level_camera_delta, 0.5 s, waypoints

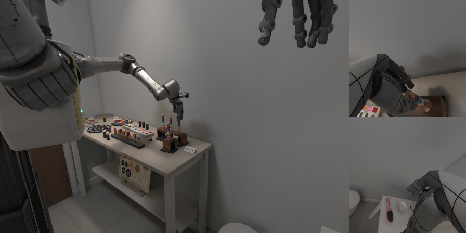R 200 -38 359, 0 100 0, 91 0 42, 104, tips 9 -10 133, 25 112 135, 7 113 135, -11 113 131. L 20 328 1106, 1 100 -1, -21 -1 -98, 20, tips 16 -34 134, 25 -69 135, 6 -70 136, -11 -46 61. Base. Camera 1298, -1 27 96, 100 2 0

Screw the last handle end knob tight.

R500499500500500500500 L501499499501394502492t501496500i500504500m501506499r500502510 B500500500
